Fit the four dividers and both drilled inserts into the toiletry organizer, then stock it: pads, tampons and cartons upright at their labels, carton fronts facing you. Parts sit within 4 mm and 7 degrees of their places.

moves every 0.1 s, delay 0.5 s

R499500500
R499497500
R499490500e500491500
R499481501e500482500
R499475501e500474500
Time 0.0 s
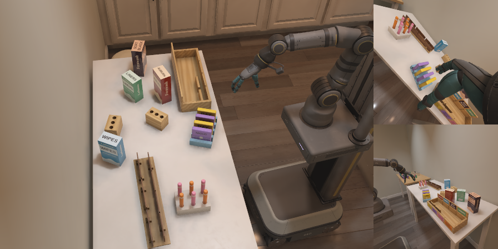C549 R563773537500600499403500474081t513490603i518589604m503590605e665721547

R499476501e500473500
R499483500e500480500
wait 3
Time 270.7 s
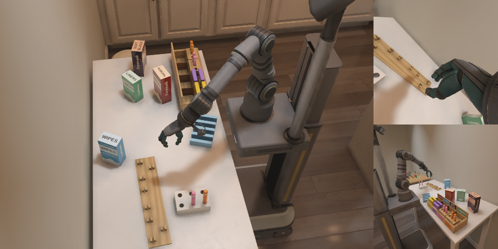C549 R491786470499600500401499485028t512519604i518559605m504559605e566712530

R520523462
R513523476
R507520487
R503513495
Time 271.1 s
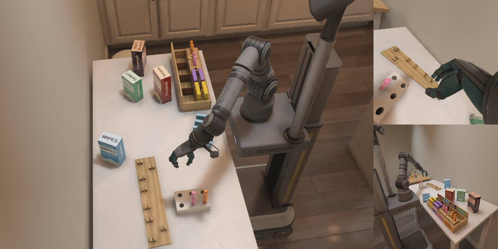C549 R502790449499600500401499485028t512519604i518559605m504559605e562717520

hold
R500502500500500500500
hold
hold
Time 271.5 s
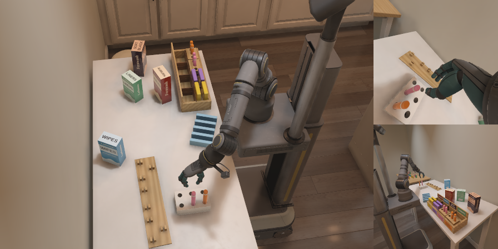C549 R508796437500600500401500484028t512519604i518559605m504559605e561721513

hold
hold
R499499502
hold
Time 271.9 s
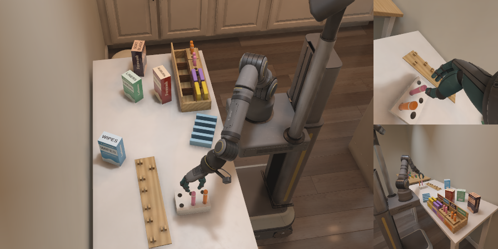C549 R509799436500600500401499484028t512519604i518559605m504559605e560722511

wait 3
R500509502
R500518502
R500524502
R500523502
R500519501
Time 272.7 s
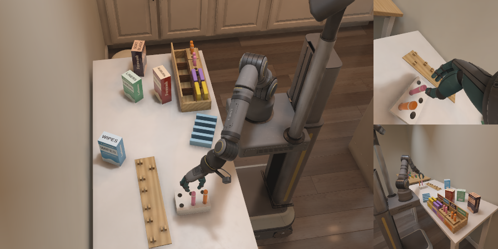C549 R509799436499600500401499484028t512519604i518559605m504559605e560722511

R500516501
R500512501
R499508501
R499504501
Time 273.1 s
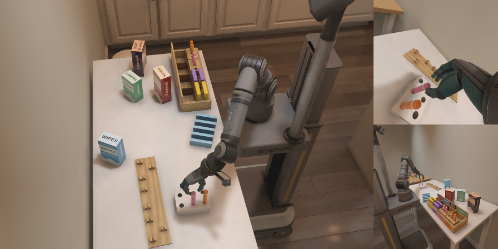C549 R509806436499600500401499484028t512519604i518559605m504559605e559723509

hold
hold
hold
Rt500502500i500497500m500498500
